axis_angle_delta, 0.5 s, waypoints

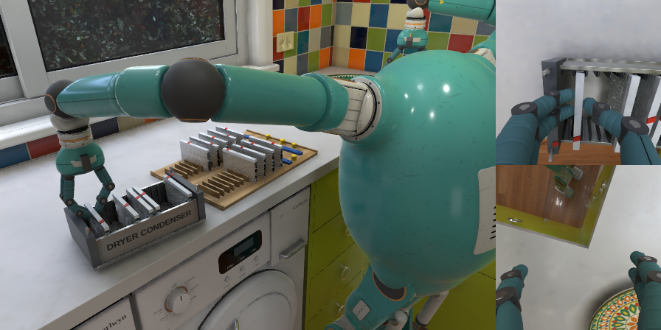R 311 -348 201, 1 1 -100, 84 54 1, 126, tips 0 -75 146, 12 74 147, -12 74 147. L 257 696 89, -3 2 -100, 12 -99 -3, 9, tips 0 14 146, 12 -12 147, -12 -12 147. Base. Camera -514 767 525, 77 -46 -45, -52 -85 -3

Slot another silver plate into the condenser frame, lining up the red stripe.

right position: 0.0 0.0 0.0; rotation: 0.45 0.47 0.76 0.1
left position: 0.0 0.0 1.1; rotation: -0.66 -0.76 0.02 0.5; gripper: 1.6; thumb: 0.0 0.4 0.0; index: 0.0 -0.4 0.0; middle: 0.0 -0.4 0.0
